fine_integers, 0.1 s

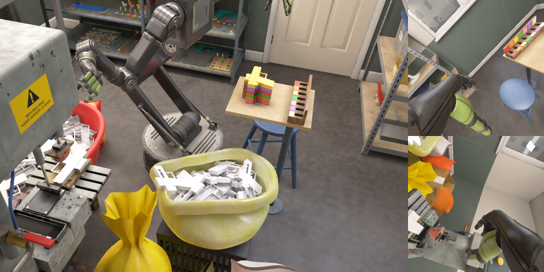R 69 -792 263, 5 -95 -32, 100 2 9, 33, tips 15 13 125, 15 78 125, 6 44 74, -10 40 66, -21 39 59. L 363 339 263, 0 0 -100, -100 0 0, 96, tips 15 12 123, 21 -106 124, 4 -106 125, -13 -107 122, -28 -104 102. Base. Camera 899 -1493 975, -34 68 -65, 88 48 4
6943,-79164,26317,14567,13901,-9433,3300,1515,1283,12483,1512,7790,12549,629,4376,7401,-994,4016,6574,-2125,3921,5904,36288,33877,26253,-22217,22208,-2,9600,1509,1199,12309,2108,-10565,12424,400,-10619,12530,-1252,-10690,12154,-2813,-10437,10222,0,0,0

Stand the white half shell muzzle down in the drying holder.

5735,-78798,20605,13634,15876,-8713,3295,1515,1183,12483,1512,8090,12549,629,4376,7501,-994,4016,6674,-2125,3921,6004,36325,33901,26231,-22230,22214,15,9600,1509,1199,12309,2108,-10565,12424,400,-10619,12530,-1252,-10690,12154,-2813,-10437,10222,-9,27,-1
